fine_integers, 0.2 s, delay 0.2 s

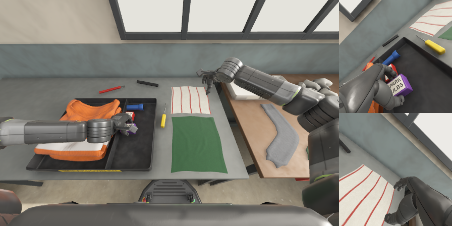R 604 -209 132, 10 0 -100, 100 0 10, 73, tips 15 3 124, 24 90 125, 6 91 125, -10 40 66, -22 39 60. L 387 217 41, 6 0 -100, -100 0 -6, 44, tips 15 -16 124, 24 -75 125, 6 -74 126, -10 -43 56, -22 -41 51. Base. Head 0 50. Camera 94 0 561, 60 0 -80, 0 -100 0
60374,-20948,13152,21766,21694,1091,7295,1534,259,12447,2385,9013,12550,646,9095,12497,-986,4028,6583,-2171,3897,5965,38678,21658,4121,-21876,21923,-576,4359,1514,-1557,12438,2394,-7452,12534,606,-7380,12558,-986,-4267,5575,-2167,-4143,5117,0,0,0,17,8742

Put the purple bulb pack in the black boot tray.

60408,-20953,13133,21765,21690,1083,7326,1537,246,12446,2382,9032,12548,643,9114,12498,-987,4028,6567,-2154,3898,5969,38682,21665,3374,-21930,21973,-661,2867,1511,-2776,12256,2342,-6942,12430,561,-6639,12364,-997,-4289,5536,-2116,-4100,5159,-8,17,2,27,8740
